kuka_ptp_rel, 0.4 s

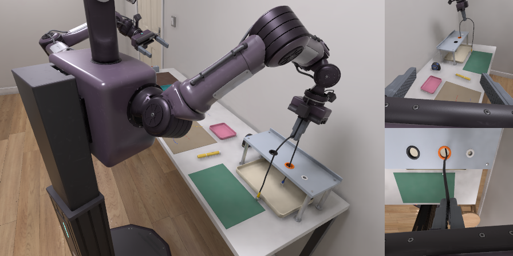R joints -28 145 7 82 -77 57 -64, 448 -447 310, -20 5 -98, -25 -97 0, 4. L joints 92 86 -70 101 -56 62 -133, 471 264 427, 16 -93 -33, -97 -9 -22, 110. Torso joints 726. Base. Camera -269 -582 719, 66 53 -54, 66 -75 8

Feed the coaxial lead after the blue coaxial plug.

R: GRIP(0.0)
